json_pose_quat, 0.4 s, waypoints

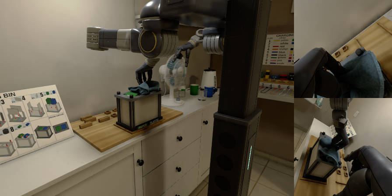R 342 -288 354, 10 30 -95, 29 90 31, 63, tips 15 -7 125, 15 100 125, 6 44 74, -10 40 66, -21 39 60. L 412 -50 242, 0 0 -100, -100 0 0, 7, tips 15 -30 125, 21 -52 126, 4 -52 126, -13 -48 122, -28 -49 110. Base. Camera -317 658 449, 69 -67 -27, -70 -71 -2
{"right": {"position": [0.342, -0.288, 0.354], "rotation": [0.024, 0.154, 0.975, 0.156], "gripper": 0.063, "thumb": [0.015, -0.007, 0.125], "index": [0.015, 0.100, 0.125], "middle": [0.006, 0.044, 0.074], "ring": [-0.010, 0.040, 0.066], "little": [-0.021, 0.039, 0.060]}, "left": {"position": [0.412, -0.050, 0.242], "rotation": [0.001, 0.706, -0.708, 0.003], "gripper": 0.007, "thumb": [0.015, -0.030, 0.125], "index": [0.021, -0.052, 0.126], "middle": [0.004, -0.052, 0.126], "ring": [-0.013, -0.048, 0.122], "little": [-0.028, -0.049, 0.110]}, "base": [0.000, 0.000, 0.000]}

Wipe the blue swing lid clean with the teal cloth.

{"right": {"position": [0.341, -0.288, 0.354], "rotation": [0.025, 0.154, 0.976, 0.155], "index": [0.015, 0.100, 0.126], "little": [-0.021, 0.039, 0.059]}, "left": {"position": [0.404, -0.049, 0.238], "rotation": [0.002, 0.706, -0.709, 0.000], "gripper": 0.000, "thumb": [0.021, -0.077, 0.101], "index": [0.018, -0.024, 0.112], "middle": [0.005, -0.038, 0.119], "ring": [-0.012, -0.047, 0.122], "little": [-0.028, -0.050, 0.110]}}
